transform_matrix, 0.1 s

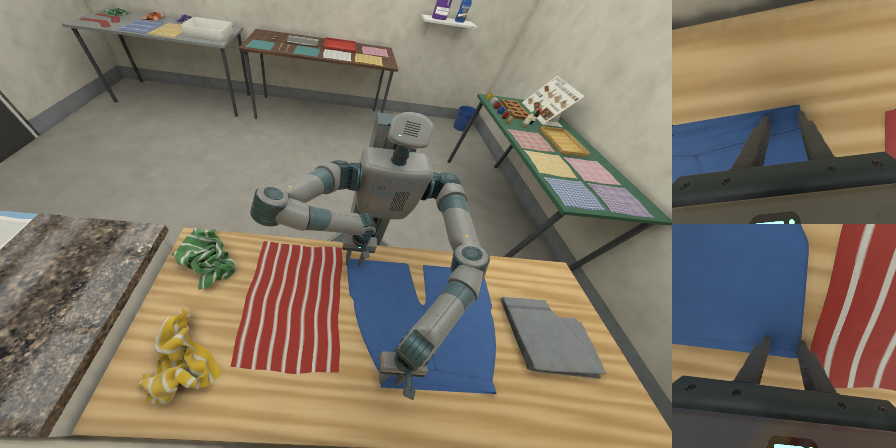R 369 -138 817, 0 0 -100, 0 -100 0, 45. L 800 -14 818, 14 0 -99, -1 -100 0, 45. Base. Camera 930 -286 1752, -63 5 -77, -5 99 11
right matrix: 1.000 -0.004 0.001 0.369 -0.004 -1.000 0.003 -0.138 0.001 -0.003 -1.000 0.817; gripper: 0.045
left matrix: 0.990 -0.009 0.143 0.800 -0.009 -1.000 0.000 -0.014 0.143 -0.001 -0.990 0.818; gripper: 0.045
base: 0.000 0.000 0.000

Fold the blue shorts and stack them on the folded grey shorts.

right matrix: 1.000 -0.004 0.001 0.369 -0.004 -1.000 0.003 -0.137 0.001 -0.003 -1.000 0.815
left matrix: 0.990 -0.009 0.143 0.800 -0.009 -1.000 0.000 -0.014 0.143 -0.001 -0.990 0.817
